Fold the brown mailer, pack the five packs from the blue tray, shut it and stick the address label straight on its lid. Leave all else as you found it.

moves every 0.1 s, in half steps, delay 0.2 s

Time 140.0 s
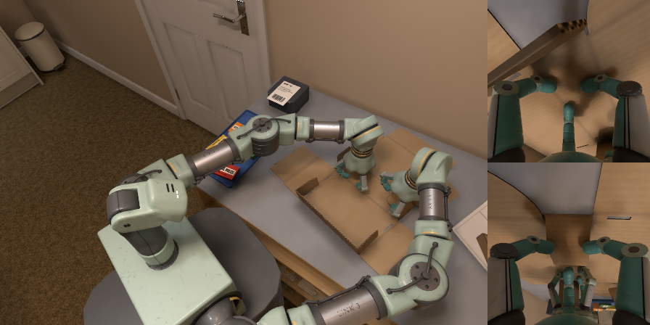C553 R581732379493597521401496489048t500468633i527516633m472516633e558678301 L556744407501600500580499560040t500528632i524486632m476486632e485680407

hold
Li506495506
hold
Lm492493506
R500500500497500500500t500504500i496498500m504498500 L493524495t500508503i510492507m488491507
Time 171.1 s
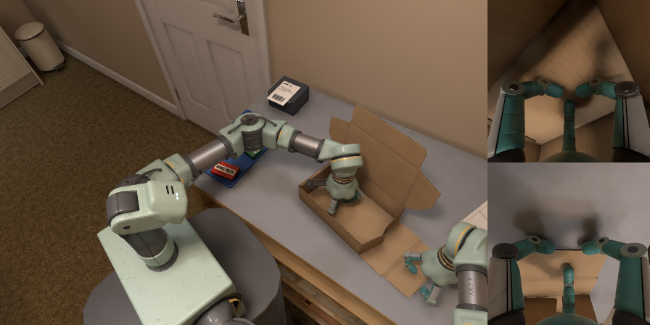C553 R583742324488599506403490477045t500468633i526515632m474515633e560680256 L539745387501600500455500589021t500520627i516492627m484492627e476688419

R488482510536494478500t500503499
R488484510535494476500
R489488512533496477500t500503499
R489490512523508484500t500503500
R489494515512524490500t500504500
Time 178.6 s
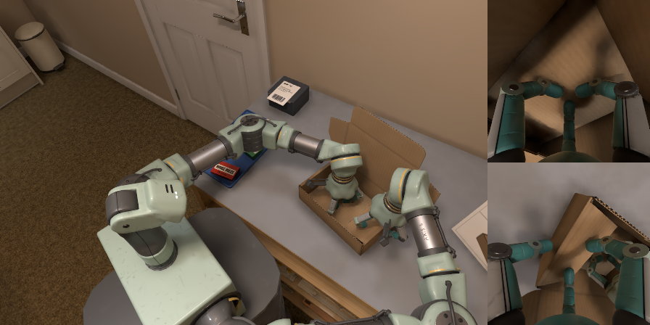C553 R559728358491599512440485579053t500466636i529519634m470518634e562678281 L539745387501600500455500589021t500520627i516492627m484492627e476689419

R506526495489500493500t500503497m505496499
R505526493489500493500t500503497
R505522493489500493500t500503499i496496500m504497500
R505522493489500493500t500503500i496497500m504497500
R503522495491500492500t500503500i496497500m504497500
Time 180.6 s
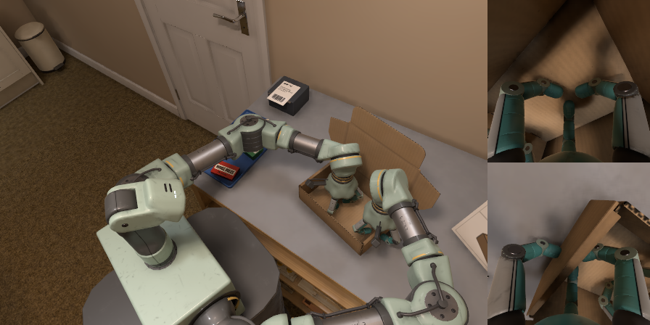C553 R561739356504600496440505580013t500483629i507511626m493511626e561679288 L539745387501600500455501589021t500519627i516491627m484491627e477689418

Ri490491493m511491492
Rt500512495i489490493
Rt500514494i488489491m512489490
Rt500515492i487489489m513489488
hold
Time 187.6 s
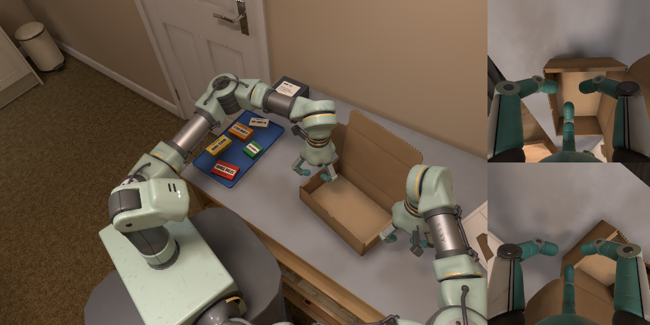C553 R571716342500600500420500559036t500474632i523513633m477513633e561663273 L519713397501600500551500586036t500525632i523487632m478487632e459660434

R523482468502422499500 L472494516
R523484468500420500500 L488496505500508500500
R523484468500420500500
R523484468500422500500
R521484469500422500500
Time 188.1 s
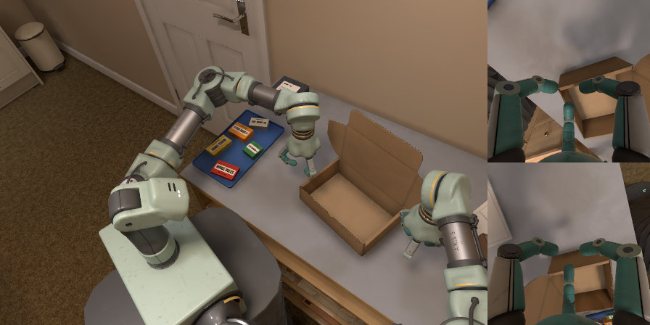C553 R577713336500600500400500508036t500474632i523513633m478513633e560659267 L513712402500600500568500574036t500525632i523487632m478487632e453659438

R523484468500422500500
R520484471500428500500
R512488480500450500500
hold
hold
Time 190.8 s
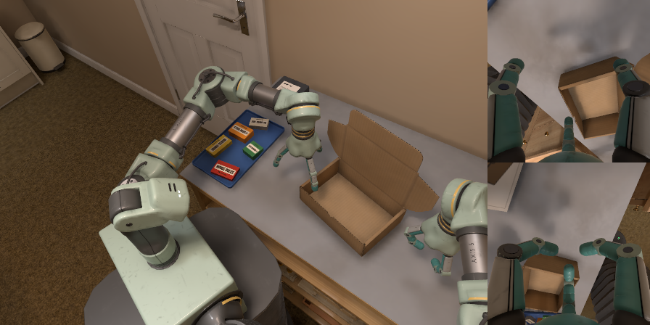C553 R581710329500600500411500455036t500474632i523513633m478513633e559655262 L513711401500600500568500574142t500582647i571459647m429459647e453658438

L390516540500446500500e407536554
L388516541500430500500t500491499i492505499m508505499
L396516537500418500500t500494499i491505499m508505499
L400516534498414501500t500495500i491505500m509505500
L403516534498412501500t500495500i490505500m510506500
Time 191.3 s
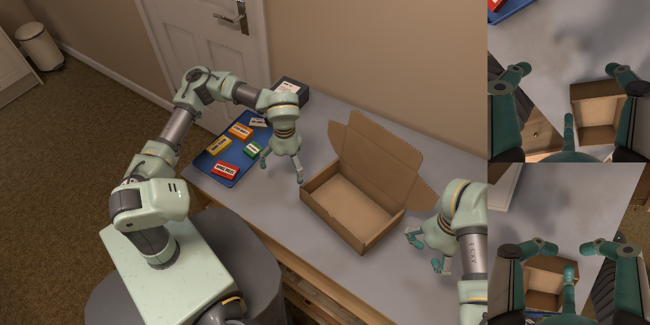C553 R581710330500600500411500455036t500474632i523513633m478513633e559655262 L495714408501600500537500593117t500566646i558467647m442467647e437664447

L403516534498412501500t500494500i490506500m510506500
L402516535501412502500t500493500i496502500m504502500
L402516532501412502500t500492500i496502500m504502500
L402516532501412502500t500495501i499500500m501500500
L402516532500412500500i489507499m511507499
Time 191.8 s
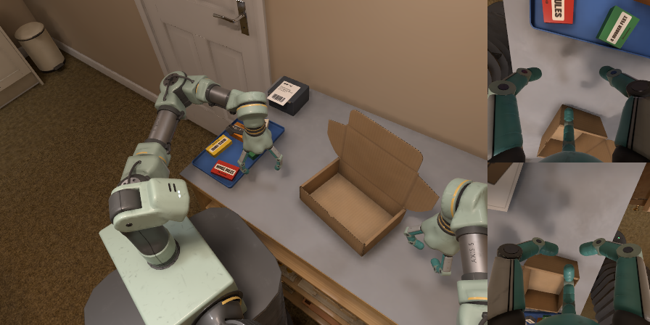C553 R581710329500600500411500455036t500474632i523513633m478513633e559655262 L477718415501600500482500598095t500558646i547473647m453473647e417671452

L403516534500412500500t500501500i498501500m502501500
L400516534498412501500t500498500
L397516536498418501500t500497499
L397516536500428500500
L422510526501450502500t500498500
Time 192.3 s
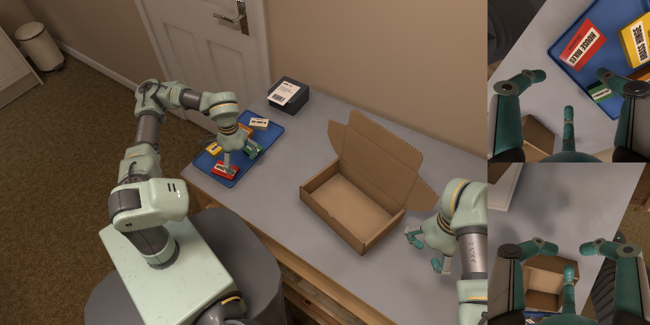C553 R581710330500600500411500455036t500474632i523513633m478513633e559655263 L458722422501600500428500570087t500554647i543475647m457475647e393677452

L456504513
hold
hold
L499498498500500500500
hold
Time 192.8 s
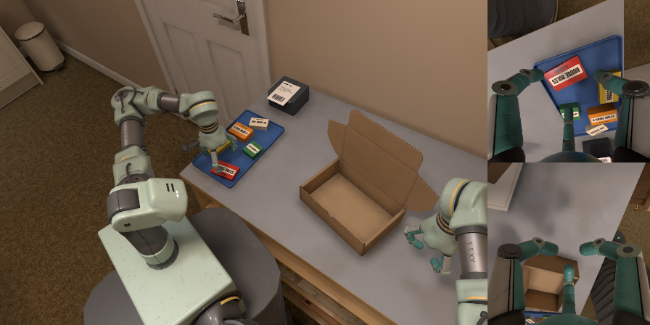C553 R581710330500600500411500455036t500474632i523513633m478513633e559655263 L446723426500600500412500547086t500551647i544474647m456475647e381677450

hold
L501540502500502500500
L503578503
L503588503
L500566500
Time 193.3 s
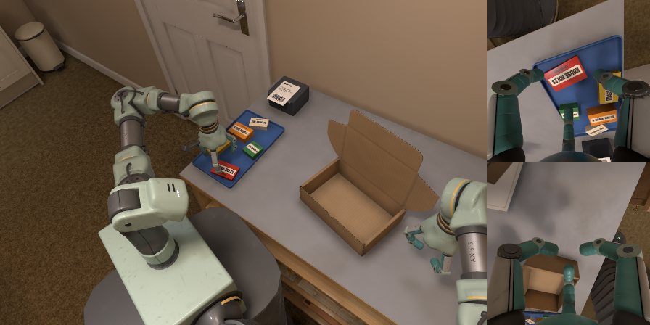C553 R581710329500600500411500455036t500474632i523513633m478513633e559655263 L446729426500600500412500548086t500551647i544474647m456475647e381679450

L500536500
L500516500
L501504502
L500502503
L500506503i501500500
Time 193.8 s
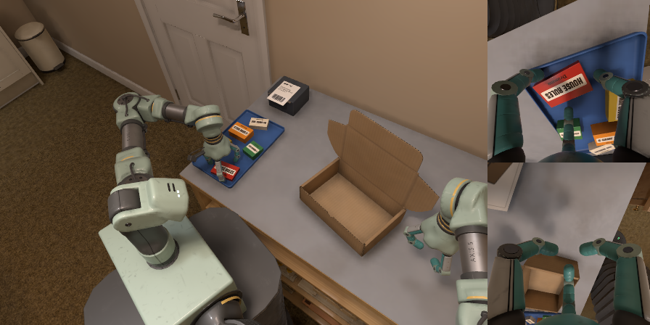C553 R581710330500600500411500455036t500474632i523513633m478513633e559655263 L447738427500600500412500548086t500551647i544474647m456475647e380683449

L500508503
L500506500
hold
hold
hold
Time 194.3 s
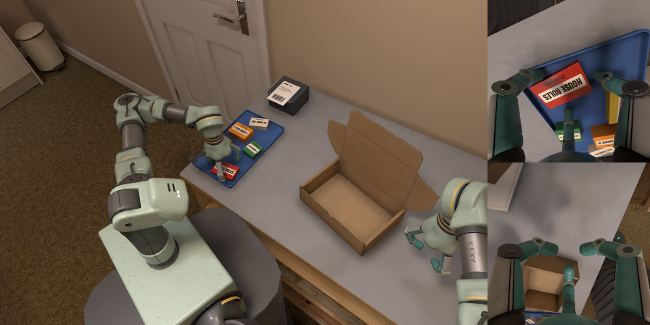C553 R581710330500600500411500455036t500474632i523513633m478513633e559655263 L447739427500600500412500548086t500551647i544474647m456475647e380683449

L499498498
hold
L500498497
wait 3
Lt500496500i497502500m503502500
Lt500488500i490506500m510506500
Lt500488500i490506500m510506500
Lt500488500i490506500m510506500
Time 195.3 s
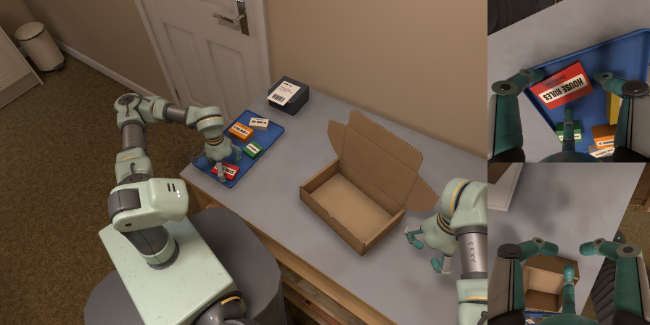C553 R581710330500600500411500455036t500474632i523513633m478513633e559655263 L447739427500600500412500548080t500547647i542476647m459476647e380684449

Lt500487500i489506500m511506500
Lt500491500i496502500m507504500
Lt500497498i494503498m506503498
Lt500496497i488506496m512506496
Lt500493496i483509494m516508494
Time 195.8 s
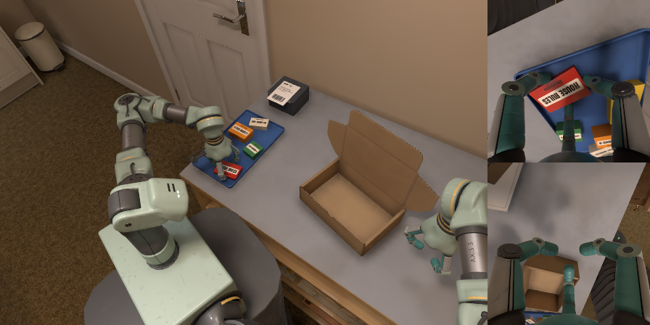C553 R581710330500600500411500455036t500474632i523513633m478513633e559655263 L447739427500600500412500548059t500534647i535480647m467481648e380684449

Li483507495m515506495
Lt500493498m515505496
Li484506496
Lm515504496
Li484505496
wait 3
Lm516503496
L499496498
L499486498
L499470498t500494499i484504496
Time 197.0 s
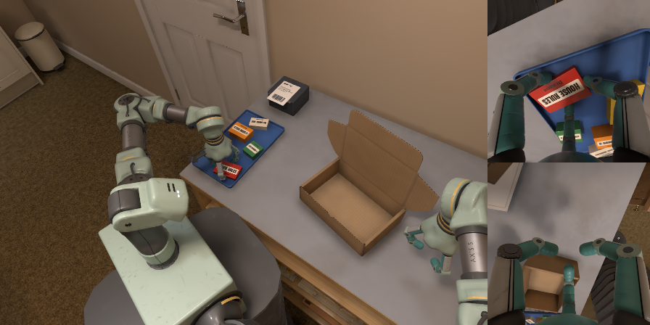C553 R581710330500600500411500455036t500474632i523513633m478513633e559655263 L447739427500600500412500548057t500534645i534482646m467482646e380684449

L499440498
L499418498
L499428498t500495499i483504496
hold
hold
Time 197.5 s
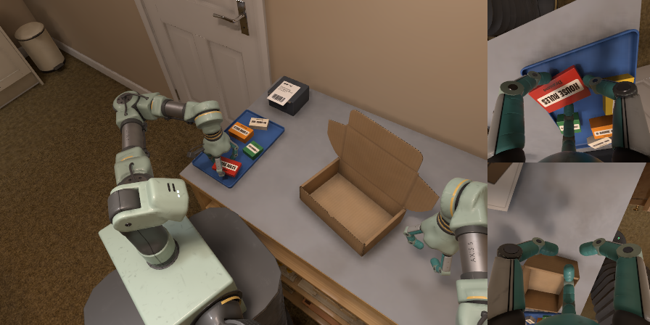C553 R581710330500600500411500455036t500474632i523513633m478513633e559655263 L447730427500600500412500548057t500533646i534481646m468482646e381680450

L499494498m516503496
Li483504496
Lt500496499
L520482486500502500500
L556456464500504500500
Re501500504 L595442442500508500500e641476523
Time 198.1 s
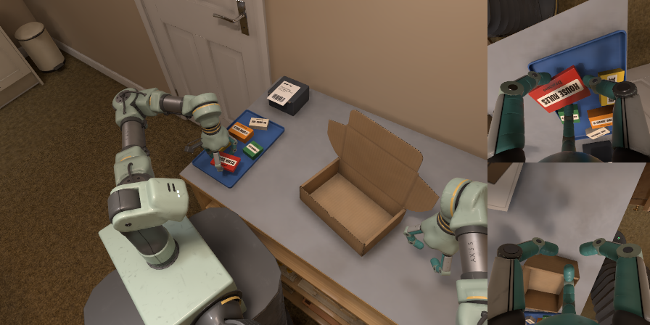C553 R581710330500600500411500455036t500474632i523513633m478513633e559655263 L447727427500600500412500548057t500533646i534481646m468481646e382679450

L620446426500510500500
L632462418500512500500i483503496
L637476414500514500500t500497499
L639486413500516500500
L640492412500514500500m517503495
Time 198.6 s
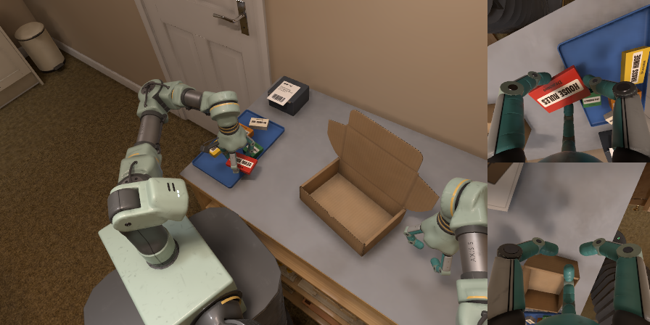C553 R581710330500600500411500455036t500474632i523513633m478513633e559655263 L468718415500600500415500553058t500533646i534480646m468481646e415675453

L640494412500514497500
L640494412500514497500
L640494415500514497500
L640494415500514497500i482503496
L640494415499514498500
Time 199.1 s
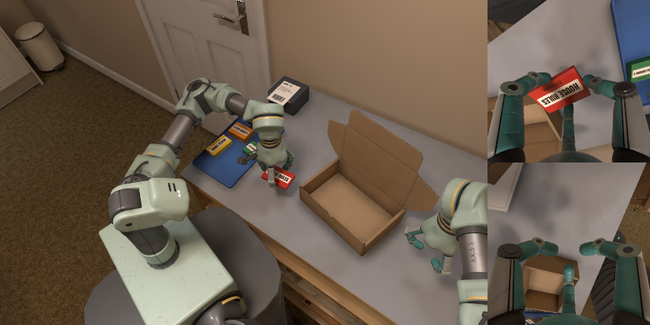C553 R581710329500600500411500455036t500474632i523513633m478513633e559655263 L497717398500600500421500562058t500533646i534480646m468481646e449673442

L639494413499516498500
L640494415499516498500
L638494416500516497500
L638494416500512497500
L638494416
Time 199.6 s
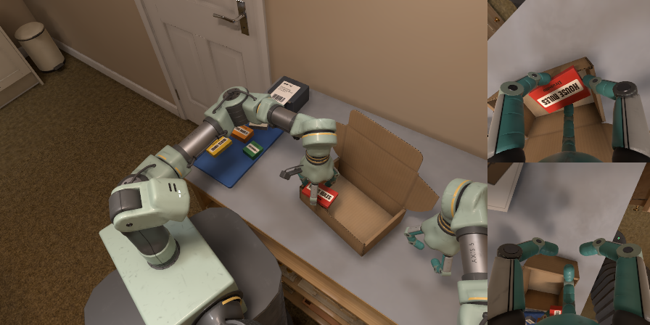C553 R581710329500600500411500455036t500474632i523513633m478513633e559655262 L526716380499600500428500570058t500533646i534480646m467481646e475669421

L614516431500504497500
L571556457
L530596483
L506620498t500498500
L500608503
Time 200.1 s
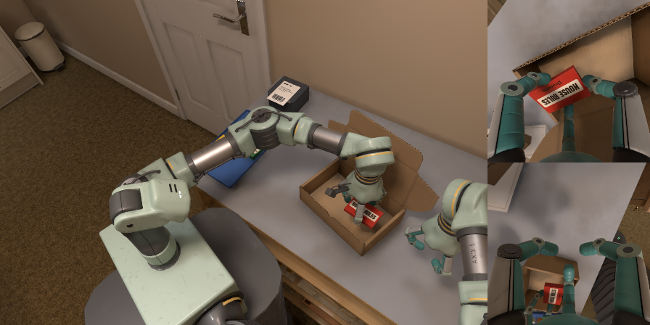C553 R582710329500600500411500455036t500474632i523513633m478513633e559655263 L549723366499600500432499573058t500533646i534480646m467481646e488671401

L496576501
L497544500
L497524500
L497516500
hold
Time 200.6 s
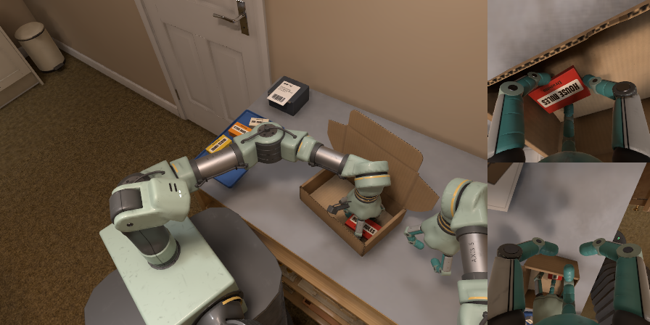C553 R581710329500600500411500455036t500474632i523513633m478513633e559655263 L550738366500600500432500573058t500533646i534480646m467481646e488682401

L496502501
hold
hold
Li487504497m512503497
L496500501t500499500i495501499m504501499
L496498501t500501500i501500500m499500500
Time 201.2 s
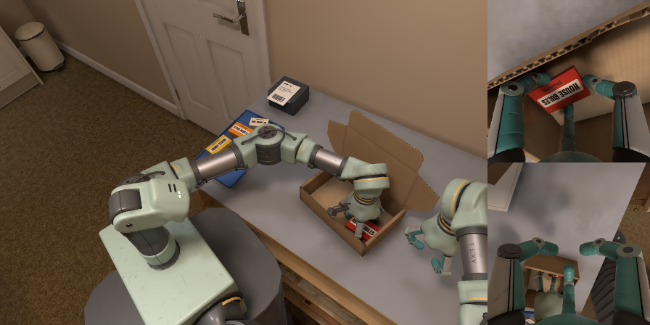C553 R581710329500600500411500455036t500474632i523513633m478513633e559655263 L550740366500600500432501573059t500533646i534480646m466481646e488683401

L496488501t500502500i502499500m498499500
L496444501t500504500i503498500m498498500
L494392502500502500500t500505500i503497500m497497500
L479358515500516500500t500510500i506496500m494496500
L456360531500532500500i504498500m496498500e477412538
L421402561500548500500i502500500
L390450584500554500500t500503500
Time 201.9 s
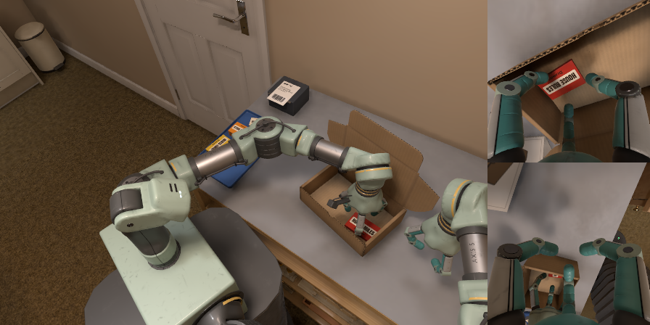C553 R581710329500600500411500455036t500474632i523513633m478513633e559655263 L548724367500600500435500576072t500542646i539476646m462478646e487670404

L369488602500558500500
L359504609500558500500
L357508609500558503500
L357510609500558503500
L358510608500558503500
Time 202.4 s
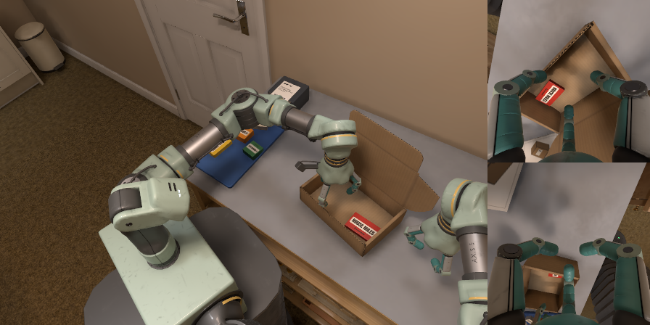C553 R581710330500600500411500455036t500474632i523513633m478513633e559655263 L526716385501600500468501595076t500546646i540477646m460477646e467667429

L358512608501558502500
L358510608501558502500
L358510608501558502500
L358508608498558501500
L358510608498560501500
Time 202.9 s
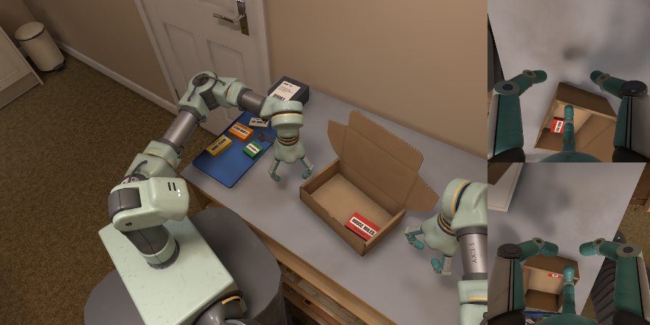C553 R581710329500600500411500455036t500474632i523513633m478513633e559655262 L498718407501600500508500600076t500546646i540477646m460477646e436666447

L358510608498560501500
L359510609501558502500
L361510608501558502500
L360508607501556502500
L361508605500550500500
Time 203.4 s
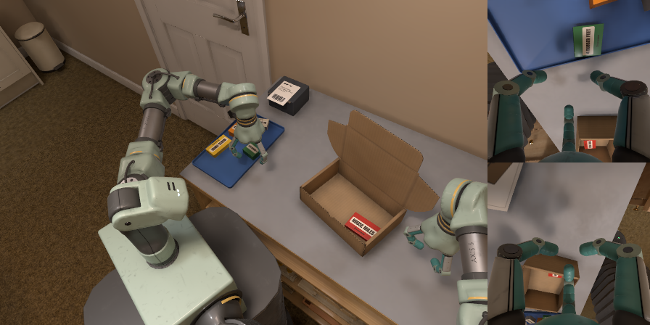C553 R581710330500600500411500455036t500474632i523513633m478513633e559655262 L470721430501600499547500588076t500546646i540477646m460477646e399666452

L367508600500538500500
L404506572500524500500
L445504538501512502500
hold
hold
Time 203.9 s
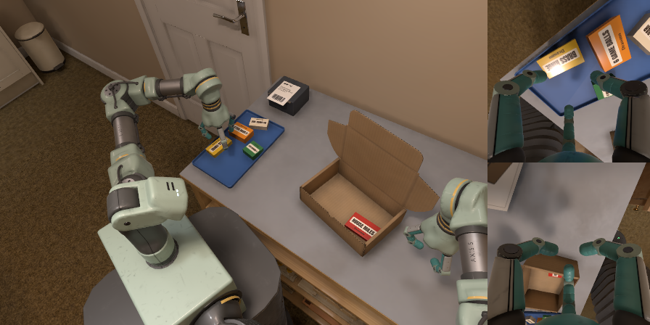C553 R581710330500600500411500455036t500474632i523513633m478513633e559655263 L444723449501600499570500571076t500546646i540477646m460477646e373670447

hold
hold
L499536493
L499570490
L499580490
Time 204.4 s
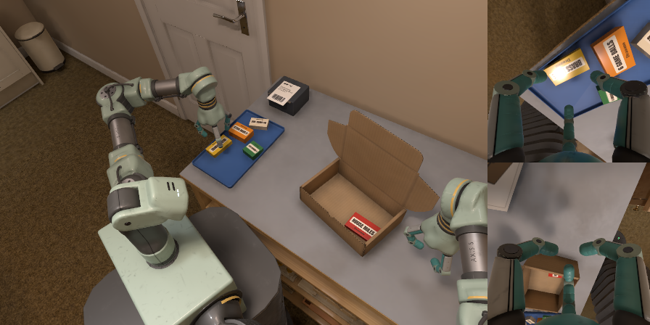C553 R581710330500600500411500455036t500474632i523513633m478513633e559655263 L443723450500600500571500570076t500546646i540477646m460477646e373670447

L499562493
L502536493
L504516489
L506508485
L507510484i498500501
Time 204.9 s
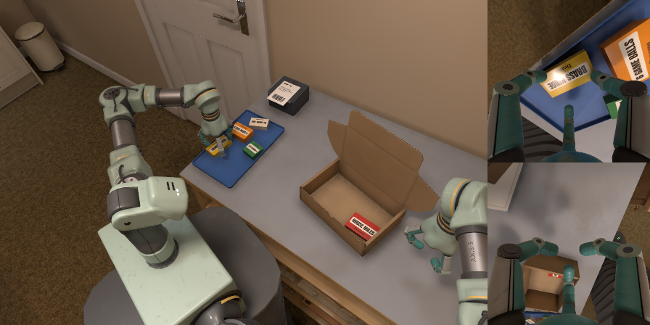C553 R581710330500600500411500455036t500474632i523513633m478513633e559655263 L444735449500600500571500570077t500546646i541477646m460477646e373674447

L507516484
L506522482t500499500i495499501m501501500
L503522485t500494500i488502501m507504500
L501522489t500490499i481505500m513507498
Lt500487498i476507499m514508497
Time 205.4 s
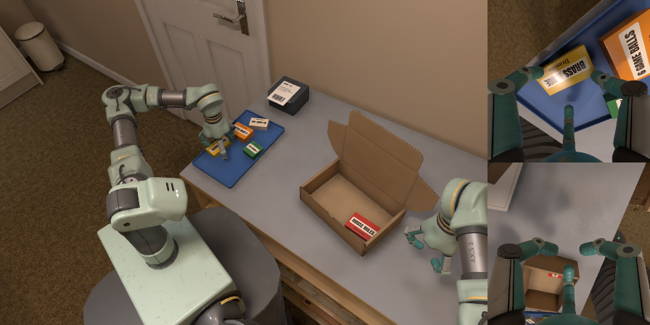C553 R581710329500600500411500455036t500474632i523513633m478513633e559655263 L445736447498600502571500570082t500547646i550478645m461478646e376673448

Lt500488498i476507499
Lt500491499i480505501m501500500
Lt500494500i485503502m495497502
Lt500492499i485505501m497498501
Lt500489498i482506500m502501499
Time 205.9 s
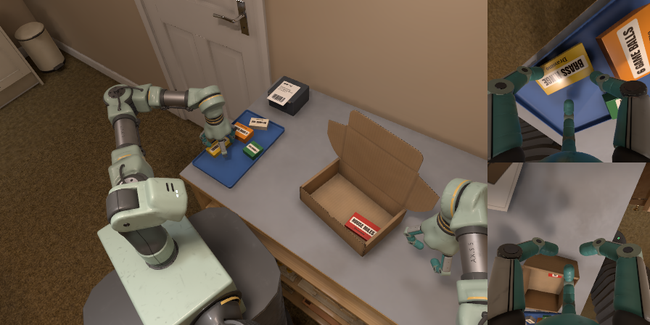C553 R581710329500600500411500455036t500474632i523513633m478513633e559655263 L446736447498600503571500570070t500545646i546478644m473484645e377673448

Li481506500m505503498
hold
Lm502501500
hold
hold
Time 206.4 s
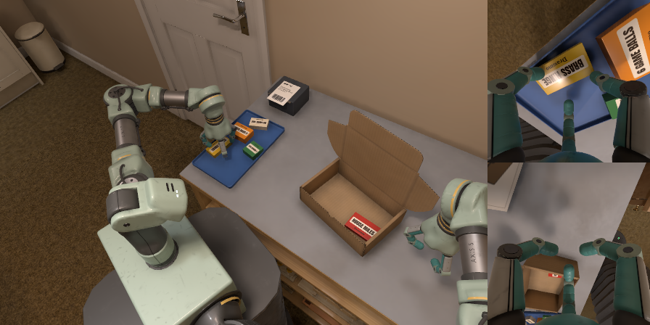C553 R581710329500600500411500455036t500474632i523513633m478513633e559655263 L446736447498600502571500570067t500545646i546478644m475486644e377673448

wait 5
L495514491
L495502491
L495476491
L495442494
L496426498t500491499i489506499m504502499
L497440497t500490499i490506498m508505498
Lt500501502i501499502m498499502
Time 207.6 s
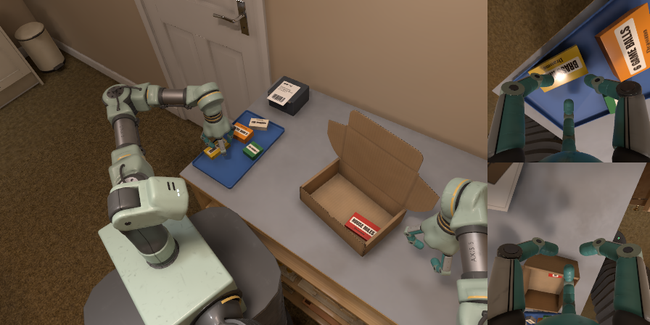C553 R581710330500600500411500455036t500474632i523513633m478513633e559655263 L445730446499600500571500570047t500534644i528484644m476486644e375672448

Lt500496502i497502503m503502503
Lt500493502i495503503m505503503
R499498498 L499498498t500490501i492505501
Lt500489500i490506500m510505500
L499498498t500488500i490506500m504502500
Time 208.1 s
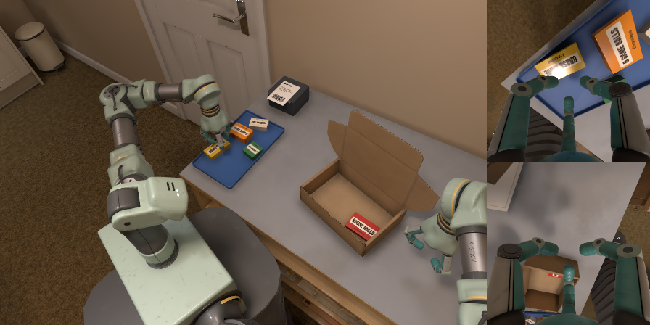C553 R581710330500600500411500455036t500474632i523513633m478513633e559655263 L445726446500600500571500570030t500524646i520488647m482490646e375671448

L501498507t500492500i495503500m504502500
L503496513i495503500m503502500
L503496513t500498499i496502498m504502499
Lt500494497i491505495m509505496
Lt500498499i497502499m502501499
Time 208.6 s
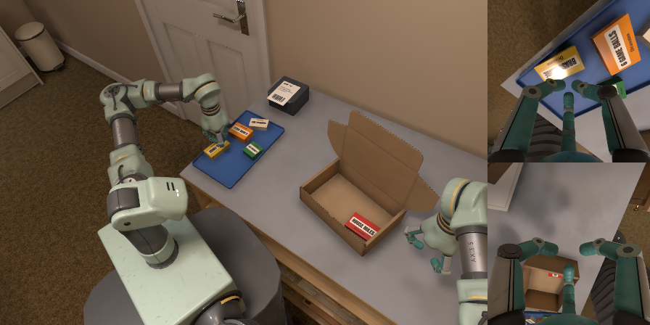C553 R581710330500600500411500455036t500474632i523513633m478513633e559655263 L446726447500600500571500570011t500514646i511493647m489493646e375671448

L499498498t500496498i495503497m505503497
Lt500494497i492505495m508505495
Lt500505501i501500501m500500501
Lt500504500i503498500m494496503
Lt500510503m495496502
Lt500510503i507495503m495497501
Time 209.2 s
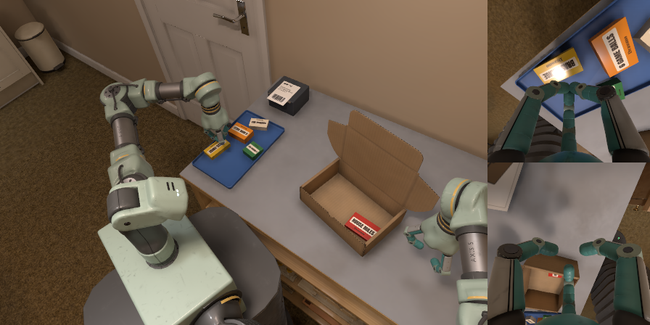C553 R581710330500600500411500455036t500474632i523513633m478513633e559655263 L446726448500600500571500570004t500512645i508496645m492496645e375671448

Lt500510503
Lt500510503i507496503m498499501
Lt500510503i507496503
Lt500510502i507496502
Lt500511502i507496503
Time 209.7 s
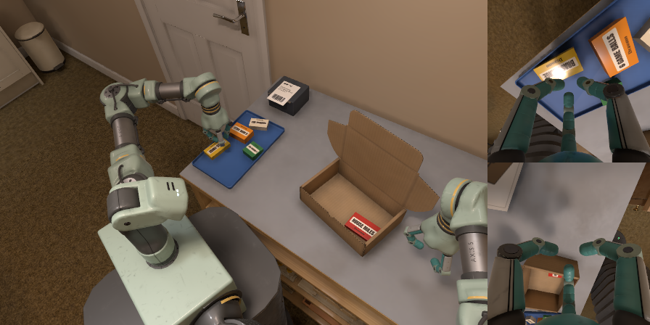C553 R581710330500600500411500455036t500474632i523513633m478513633e559655263 L446726448500600500571500570024t500527649i516491648m487492647e375671448

Lt500511501i507496502
Lt500511501i507496502
Lt500511501
Lt500510500i505497500
Lt500509500i505497500
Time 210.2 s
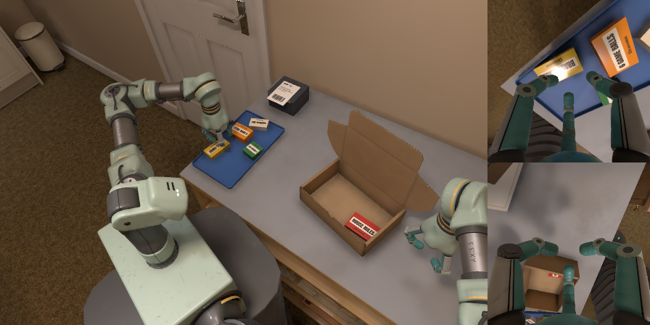C553 R581710330500600500411500455036t500474632i523513633m478513633e559655263 L446726448500600500571500570043t500543651i526485651m487492647e375671448

Lt500508499i505497500
R491498505500502500500t500495500i504502499m496502499 L499498498500496500500t500508499i505497500
R466500534500508500500t500491505i512506508m488506508 L497502497500484500500t500507499i505497500
R436502567500514500500t500484513i518510514m482510514 L495506494500470500500t500507499i505497500
R415504592500520500500t500484513 L492510494500460500500t500507498i506497500
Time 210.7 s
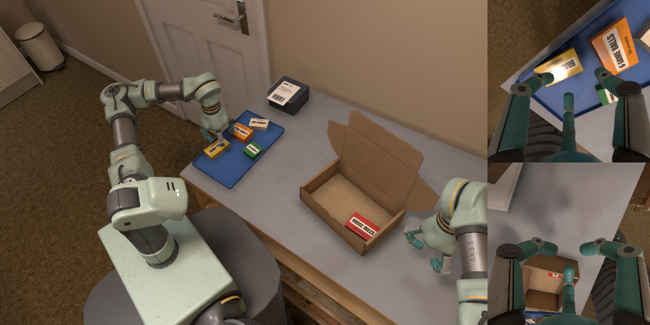C553 R580710331500600500410500456044t500470633i526515634m474515634e559655263 L446726448500600500569500572057t500556651i532481651m487492647e375671448

R405506602500522500500 L492512494500456500500t500507498i506497500
R402506605500524500500 L492512494500454500500t500507498i506497500
R404512603500522500500 L492510494500454500500t500507498i505497500
R410526596 L492510494503454500500t500506498i505497499
R420550585t500498500 L492510494503458500500i505497499
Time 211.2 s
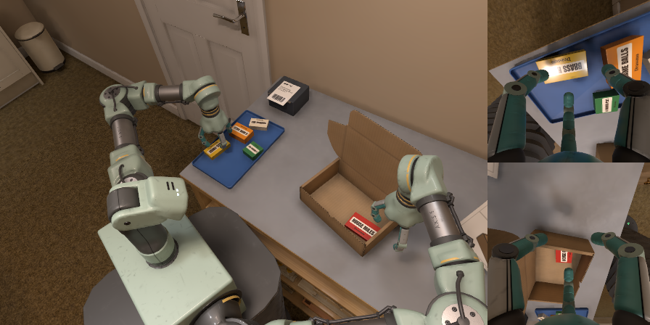C553 R560712353500600499404500471077t500454646i541523647m459523647e559656281 L444729447500600499542501591071t500568648i541477651m487492647e374673447

R440582563 L495506494500470500500i505497499
R461600540t500499500 L498502494500484500500i505497499
R480580519 Li505497499
R491544505503500500500 Li505497499
R497514500 L500496497i505497499
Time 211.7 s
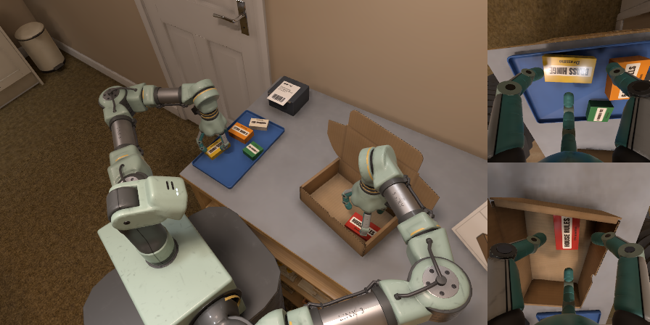C553 R550727364500600499404500473078t500453646i541523647m459523647e559666294 L444731446500600500526500596078t500570647i547473650m487492647e373674447

R499508498 Li505497499
R500530497 Li505497499
R500554497 Li505497499
R500560497 Li505497498
R500550497
